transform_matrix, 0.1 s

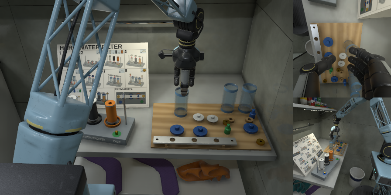R 661 -321 187, 3 0 -100, 100 -6 3, 36, tips 0 -31 176, 30 28 178, 0 29 178, -30 29 178. Base. Camera -258 -245 780, 81 7 -58, 6 -100 -3
matrix: 0.057 0.998 0.030 0.661 0.998 -0.057 0.003 -0.321 0.005 0.029 -1.000 0.187; gripper: 0.036; thumb: 0.000 -0.031 0.176; index: 0.030 0.028 0.178; middle: 0.000 0.029 0.178; ring: -0.030 0.029 0.178
base: 0.000 0.000 0.000

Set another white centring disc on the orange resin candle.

matrix: 0.093 0.995 0.038 0.668 0.996 -0.093 -0.001 -0.377 0.002 0.038 -0.999 0.168; gripper: 0.037; middle: 0.000 0.028 0.178
